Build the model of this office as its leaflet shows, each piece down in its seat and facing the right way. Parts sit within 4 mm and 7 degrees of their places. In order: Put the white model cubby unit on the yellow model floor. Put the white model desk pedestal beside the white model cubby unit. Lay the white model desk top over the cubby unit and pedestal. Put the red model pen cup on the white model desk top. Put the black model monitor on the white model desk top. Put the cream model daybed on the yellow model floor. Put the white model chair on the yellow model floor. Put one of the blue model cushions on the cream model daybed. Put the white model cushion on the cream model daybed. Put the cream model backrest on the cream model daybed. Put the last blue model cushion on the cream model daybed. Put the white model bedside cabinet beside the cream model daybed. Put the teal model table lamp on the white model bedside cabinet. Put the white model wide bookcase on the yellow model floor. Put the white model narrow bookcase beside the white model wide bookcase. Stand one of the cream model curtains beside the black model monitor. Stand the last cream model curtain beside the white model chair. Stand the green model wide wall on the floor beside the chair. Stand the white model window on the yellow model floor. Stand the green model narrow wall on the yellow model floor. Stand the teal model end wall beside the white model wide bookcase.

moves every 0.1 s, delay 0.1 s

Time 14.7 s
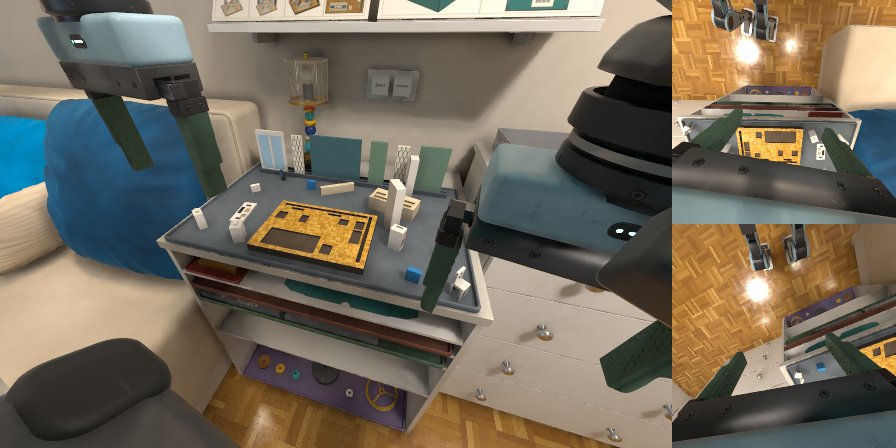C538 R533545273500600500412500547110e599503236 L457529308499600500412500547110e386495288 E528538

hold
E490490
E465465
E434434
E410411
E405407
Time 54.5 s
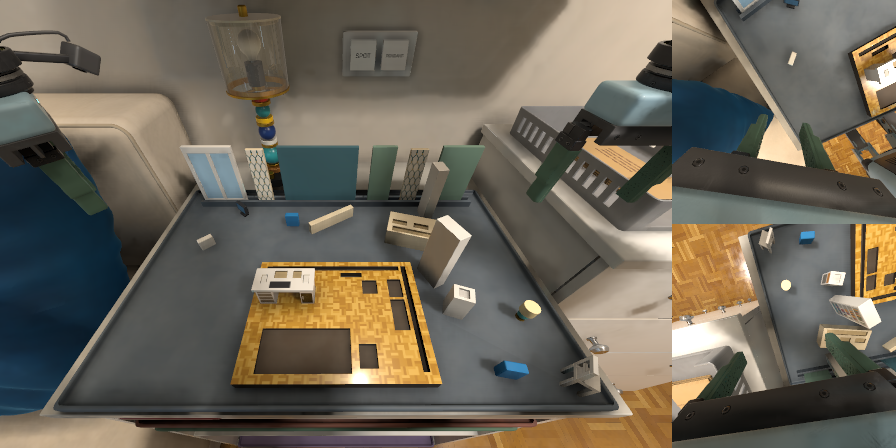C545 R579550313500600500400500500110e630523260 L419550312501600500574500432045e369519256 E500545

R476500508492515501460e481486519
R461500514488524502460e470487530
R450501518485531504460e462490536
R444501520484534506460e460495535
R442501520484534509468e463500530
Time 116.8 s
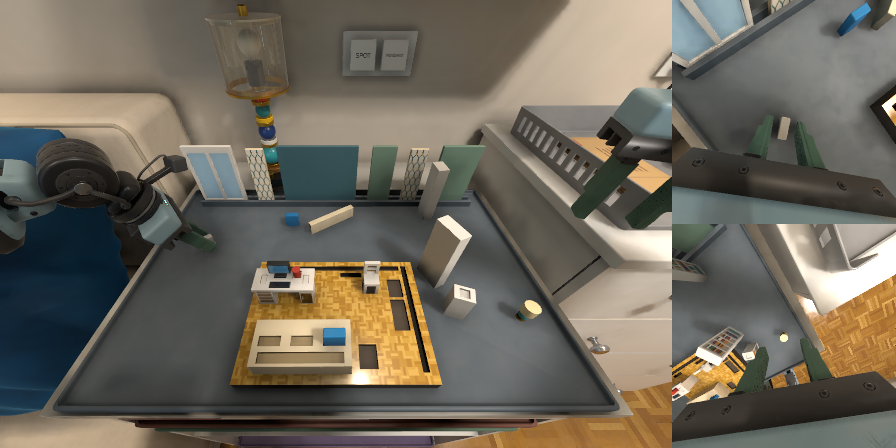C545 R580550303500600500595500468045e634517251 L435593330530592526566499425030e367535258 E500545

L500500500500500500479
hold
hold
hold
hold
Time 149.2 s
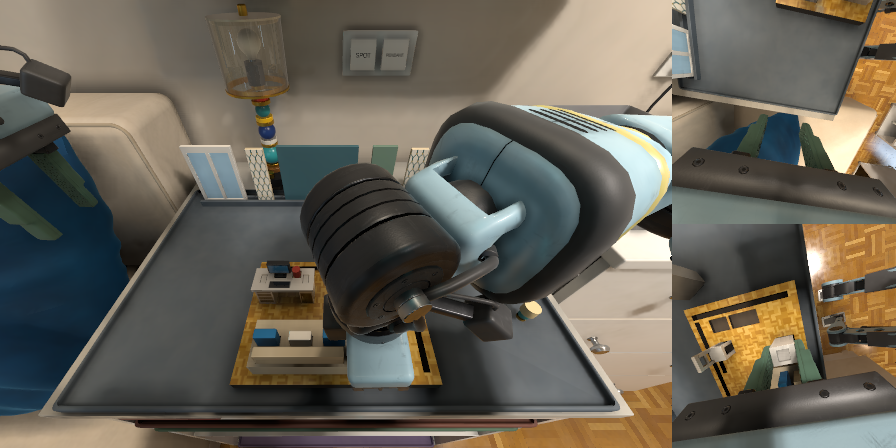C545 R512581275512599506500506400030e579528294 L420550302500600500494500400045e366520251 E500545

R500502500496500495500
R499503501495500494500
R499503502496500494500
R499503501
R499503501
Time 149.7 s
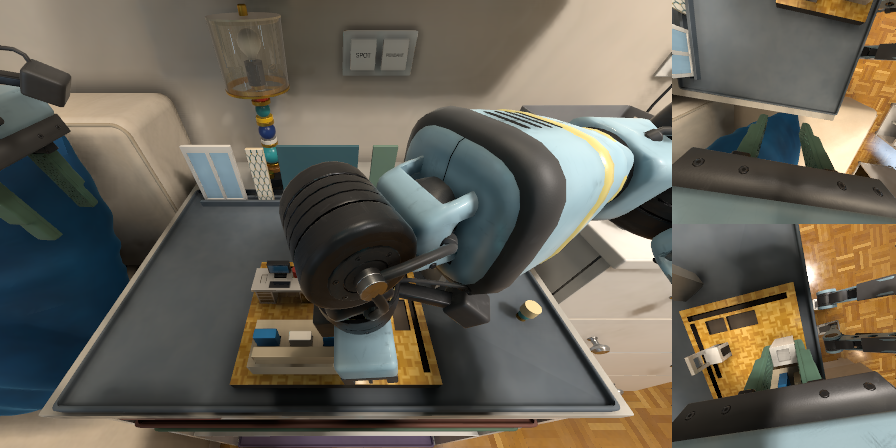C545 R511582276520598500500500400030e575529295 L420550302500600500494500400045e366520251 E500545

hold
hold
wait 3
R500501501500500500510
hold
hold
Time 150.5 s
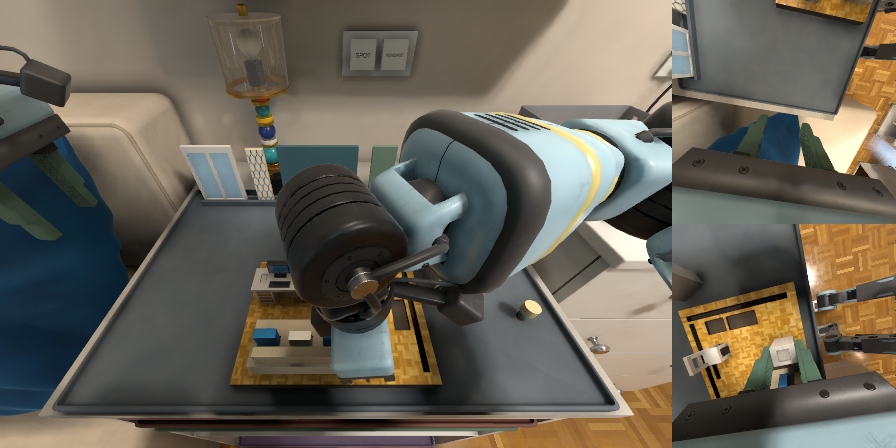C545 R511583276521598500500500400037e575529295 L420550302500600500494500400045e366520252 E500545

hold
R499493499
R499482499
R502475500500501501500e504483496
R507473502500504501500
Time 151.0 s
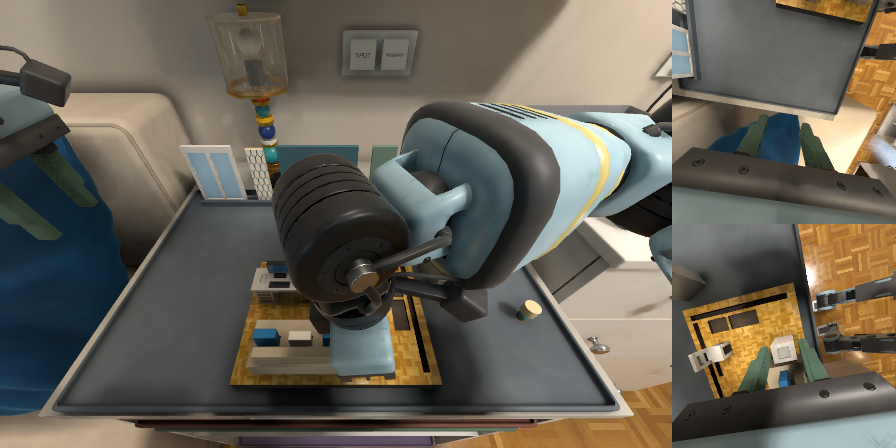C545 R511578276520598500500500400040e575525294 L420550302500600500494500400045e366520251 E500545

R518481504500511502500
R531495507501520503500
R544505510501528504500
R551509512501532504500e565509476
R554510513502534504500e567510468
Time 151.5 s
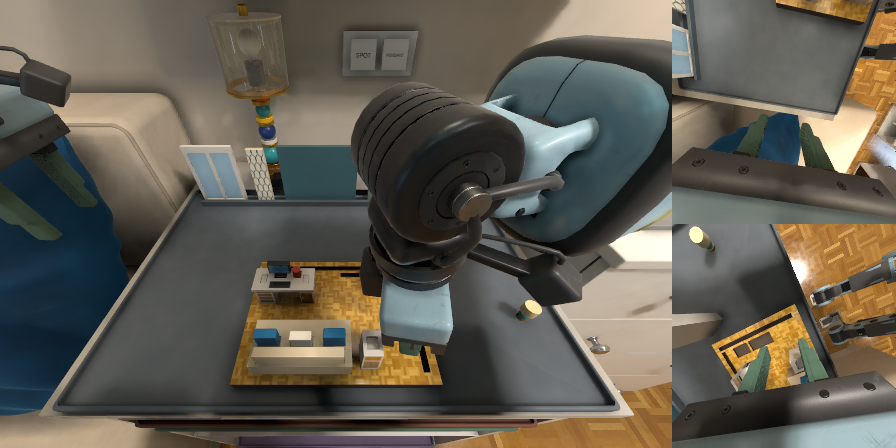C545 R526573280514599495466500406040e600526287 L420550302500600500494500400045e366520251 E500545

R553509513503535504500e563512462
R553510513503535504500e558511456
R554510514504535503500
R554509514505534502500
R551508513504532502500
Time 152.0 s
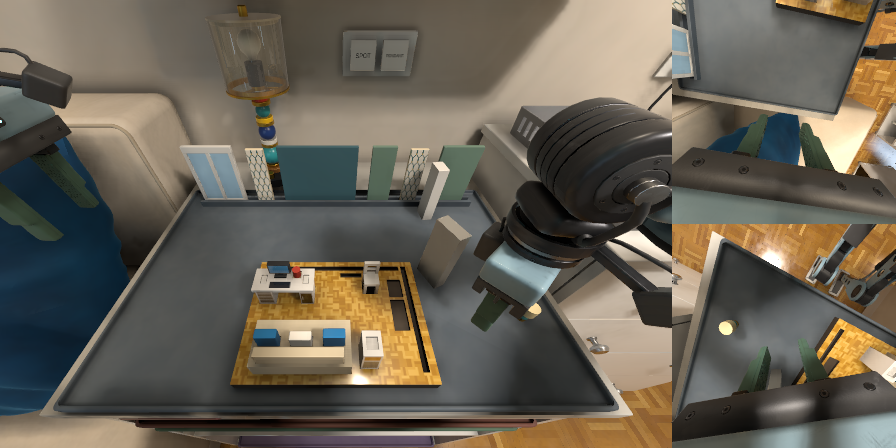C545 R553578287504600495419500442040e625531268 L420550303500600500494500400045e366520251 E500545

R543507512504527502500
R531505509503520501500
R517503505502511500500
R507501503501504499500
R501500501
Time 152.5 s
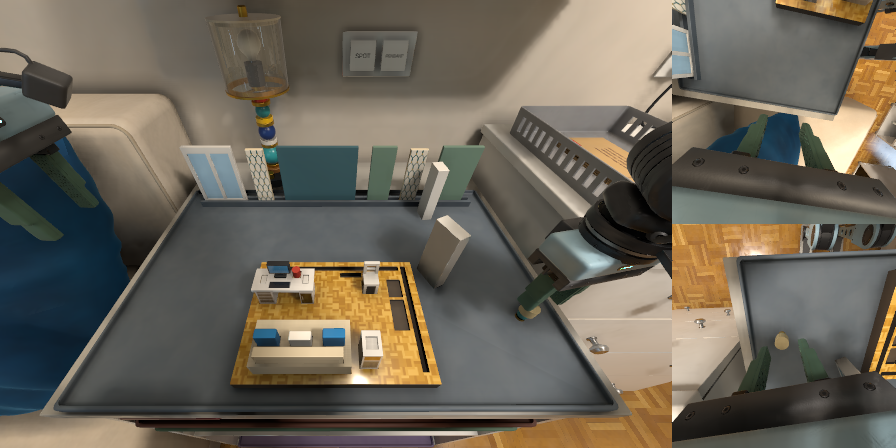C545 R573582292499600500402499482040e638536250 L420550303500600500494500400045e366520251 E500545

hold
hold
hold
R500509500
R499518500
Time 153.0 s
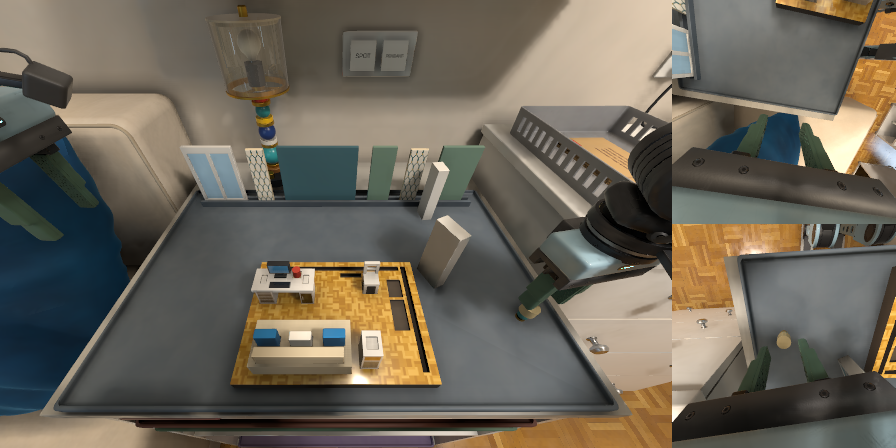C545 R573583292500600500402500482040e638537250 L420550303500600500494500400045e366520252 E500545

R499520500
R500517501
R500511500
hold
R500500500
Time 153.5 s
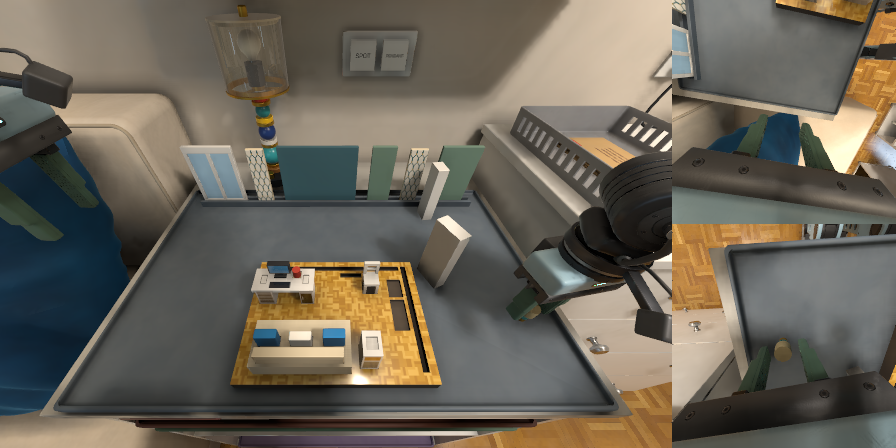C545 R573590292500600500402500482040e638539250 L420550303500600500494500400045e366520251 E500545

R500499500500500501479
hold
hold
hold
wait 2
R499489500500500500497e499492502
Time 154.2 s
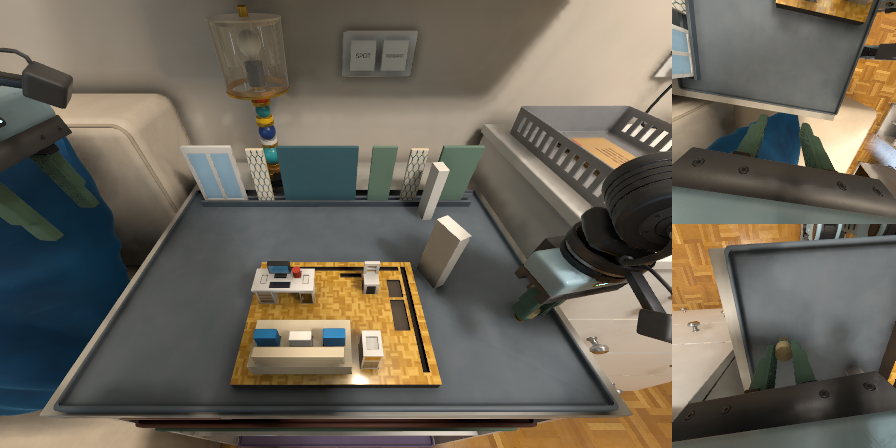C545 R573590292499600500402499482021e638539249 L420550303500600500494500400045e366520251 E500545

R496478499
R483478496498500501500
R467483492497500503500
R452486488496499504500
R443486486495499505500
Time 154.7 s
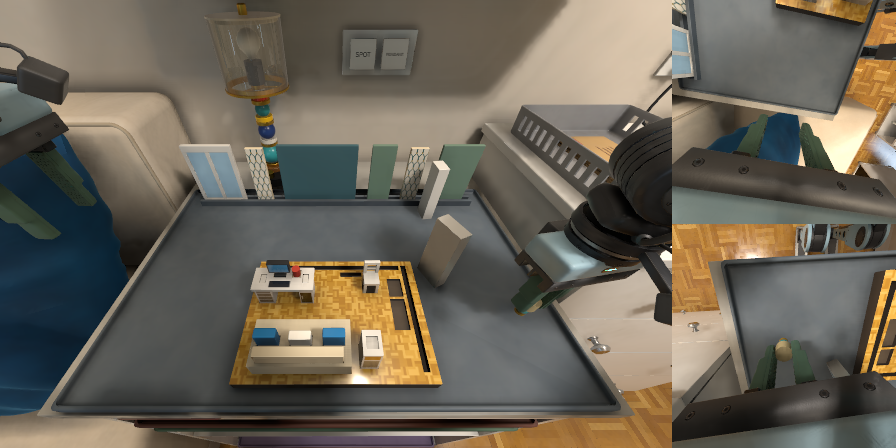C545 R563580290496600498402496482021e633533259 L420549302500600500494500400045e366520251 E500545

R439486485494499505500e465486542
R439486485494500505500e462486540
R438486485495500506500e459488537
R440486485495500506500e458490533
R443486486495500505500e458490529
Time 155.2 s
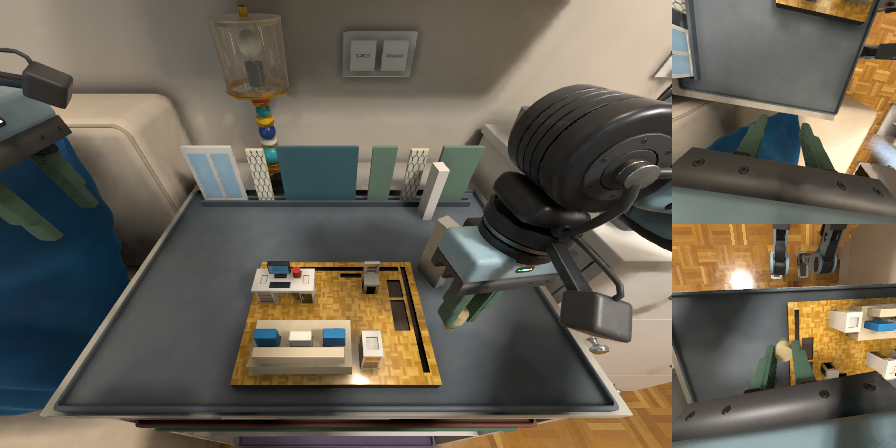C545 R530573281487598487403485482021e611527280 L420550302500600500494500400045e366520252 E500545

R450488488495500505500e460493523
R466496492497500504500e474498514
R482502495e486500507
R493503499499500501500
hold
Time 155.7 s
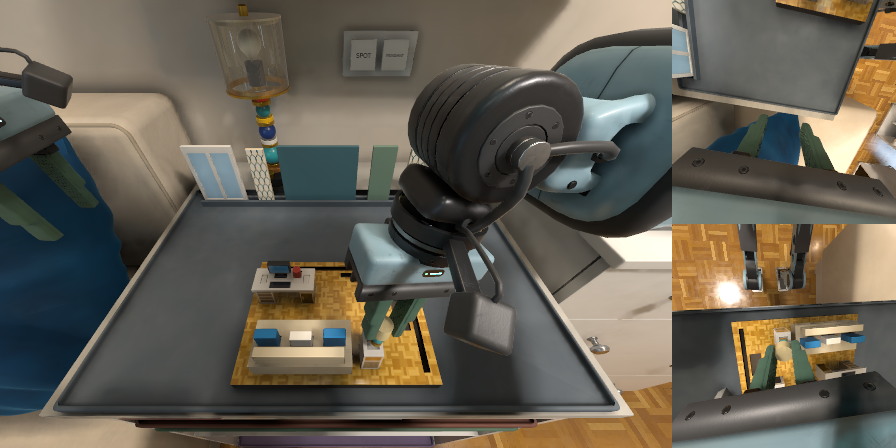C545 R511570276482597482404479483021e598525287 L420550302500600500494500400045e366520251 E500545

R500501500500500501500
hold
hold
hold
R501502501
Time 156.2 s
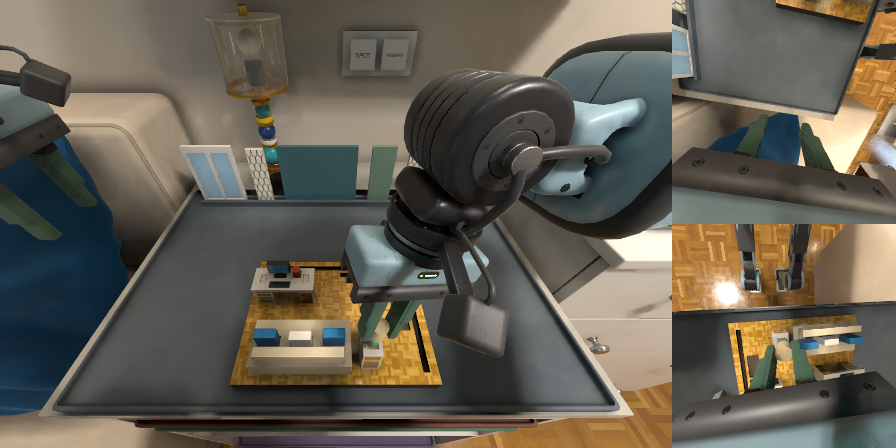C545 R511570276481596481404478483021e598526287 L420550302500600500494500400045e366520251 E500545

R501503501
R500504500
R500503500
R502502502
R503501503501500499500
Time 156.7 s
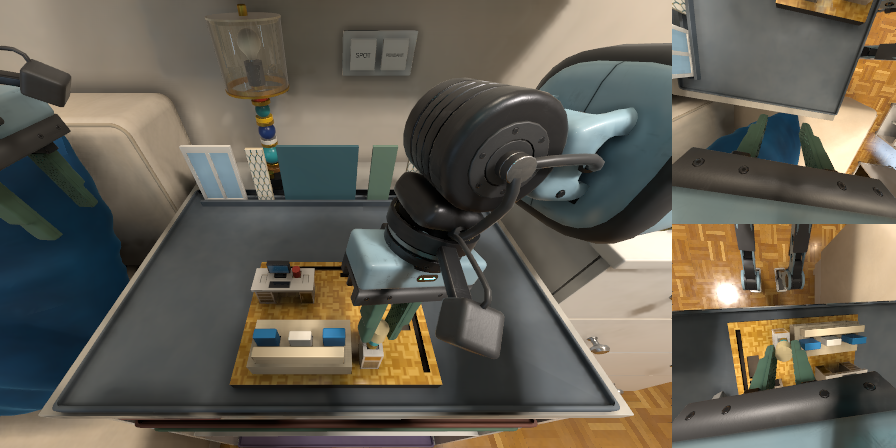C545 R511572277481596481404478483021e599527287 L420550302500600500494500400045e366520251 E500545

R501501501505501495500
R498502499510501490500
R497502498512501487500
R497503498512501488500
R499503498507501493500
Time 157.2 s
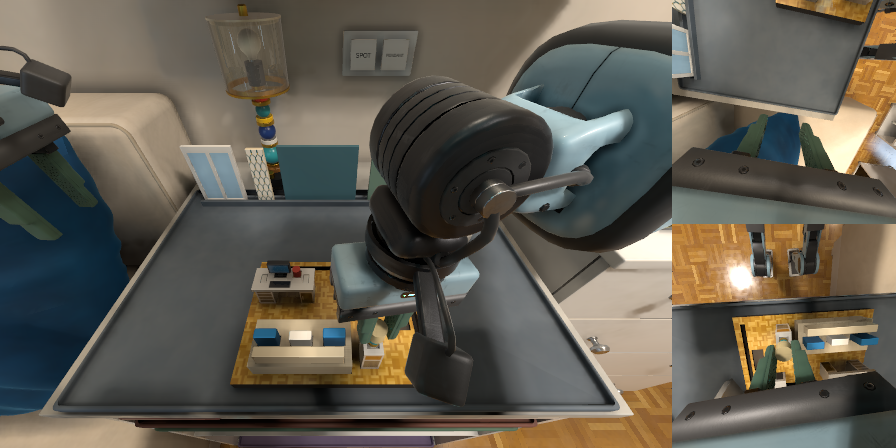C545 R511572277496600496402495483021e592520289 L420550302500600500494500400045e366520252 E500545

R499501498502500498500
hold
hold
hold
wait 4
R500500500500500500511
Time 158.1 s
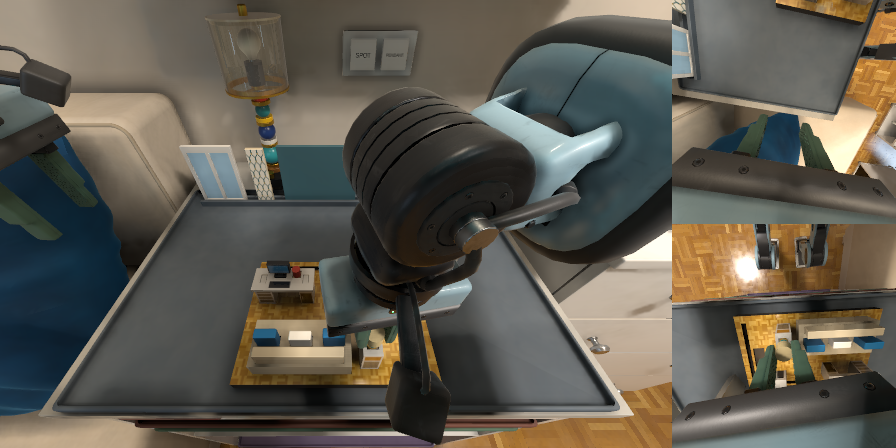C545 R510573276499600500402499483021e587517289 L420550302500600500494500400045e366520251 E500545

hold
hold
hold
R500494500
R500482500e501488496
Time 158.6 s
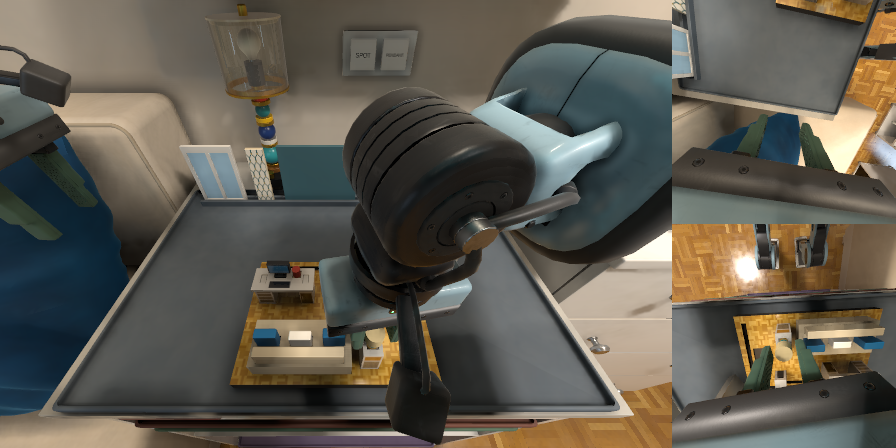C545 R510573276499600500402499483032e587517289 L420550302500600500494500400045e366520251 E500545

R503476504500499500500e505486494
R510478510500498500500
R520484521500496500508
R530490533500493500500
R536493540500492500500
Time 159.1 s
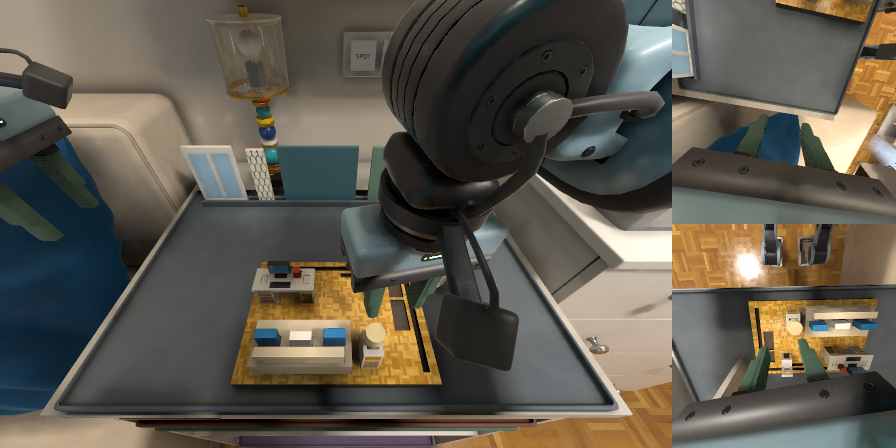C545 R516562283499600500402499478040e593514287 L420550303500600500494500400045e366520252 E500545

R540494544500491499500e532510487
R539494543500491499500
R538494542500491500500
R533495536501492500500
R524496526501494499500
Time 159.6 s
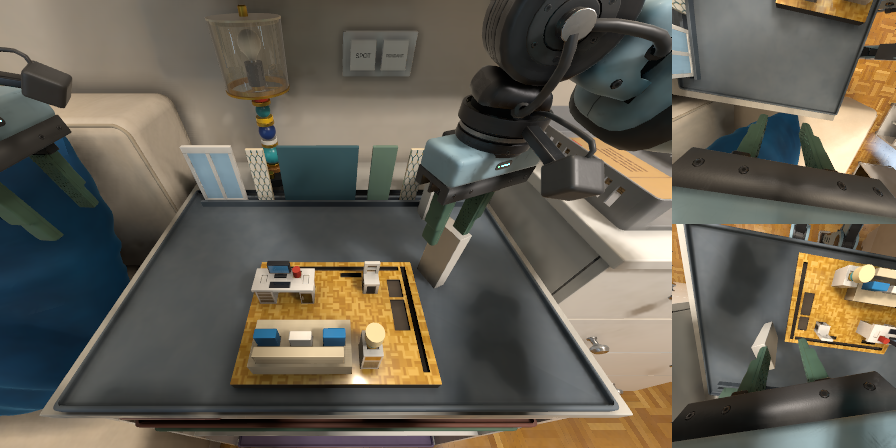C545 R537559306499600499407499462040e608521280 L420550303500600500494500400045e366520251 E500545

R513498515
R504499506
hold
hold
hold
hold
